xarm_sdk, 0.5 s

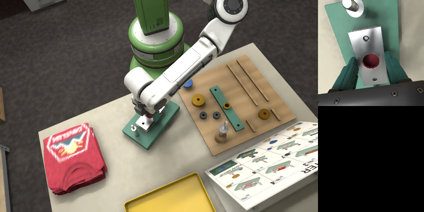R 739 -207 868, 0 0 -100, 80 60 0, 53. Base. Camera 1125 -199 1660, -46 4 -89, 28 95 -10
arm.set_servo_cartesian([739.2, -206.6, 868.1, 180.0, 0.0, 127.1])
arm.set_gripper_position(484)
base.move(0.0, 0.0, 0.0)

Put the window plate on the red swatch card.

arm.set_servo_cartesian([739.6, -206.8, 856.2, 180.0, 0.0, 127.1])
arm.set_gripper_position(395)
base.move(0.1, 0.1, 0.0)
